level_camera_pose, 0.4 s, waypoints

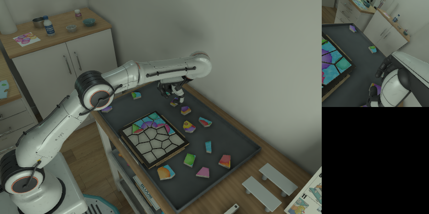R 28 764 874, 3 100 4, -74 0 68, 16, tips 24 40 155, 25 93 157, 9 62 105, -14 57 93, -31 55 84. Base. Camera 807, -2 68 74, 100 3 0
R507691468503600504426500568016t500500500i500500500m500500500r500500500l500500500 B500500500

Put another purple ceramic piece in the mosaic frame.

R512695473504600506422500563015i500499499l501500499 B500499500
